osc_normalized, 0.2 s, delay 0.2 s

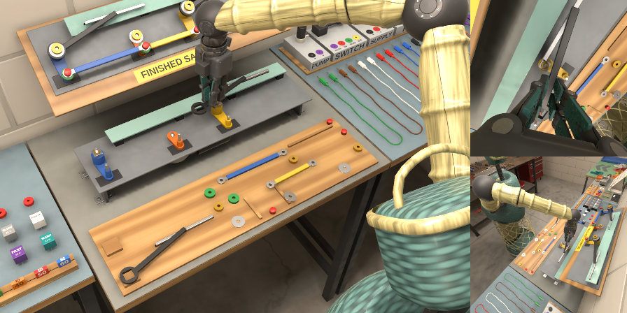R 830 -204 178, 0 1 -100, -98 -17 0, 12. Camera -17 416 1120, 51 -42 -75, -61 -79 3

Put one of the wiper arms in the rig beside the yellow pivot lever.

[0.065, -0.160, -0.073, 0.000, 0.000, 0.000, 1.00]
